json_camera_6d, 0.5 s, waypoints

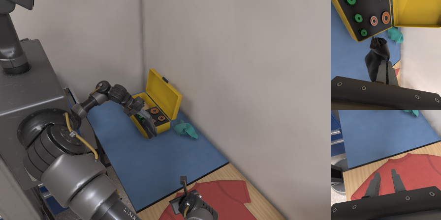R 63 364 990, -12 20 97, 92 -35 19, 29. L -99 35 1297, 66 56 50, 75 -51 -42, 2. Base. Camera 1072, 3 -76 -65
{"right": {"position": [0.063, 0.364, 0.990], "rotation": [-0.378, -0.915, 0.144, 0.918, -0.349, 0.189], "gripper": 0.029}, "left": {"position": [-0.099, 0.035, 1.297], "rotation": [-0.025, -0.653, 0.757, 0.749, -0.514, -0.418], "gripper": 0.002}, "base": [0.000, 0.000, 0.000]}

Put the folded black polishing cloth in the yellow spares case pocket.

{"right": {"position": [0.064, 0.364, 0.990], "rotation": [-0.377, -0.915, 0.144, 0.918, -0.349, 0.189], "gripper": 0.029}, "left": {"position": [-0.148, -0.092, 1.444], "rotation": [-0.412, -0.604, 0.682, 0.697, -0.691, -0.191], "gripper": 0.000}, "base": [0.000, 0.000, 0.000]}
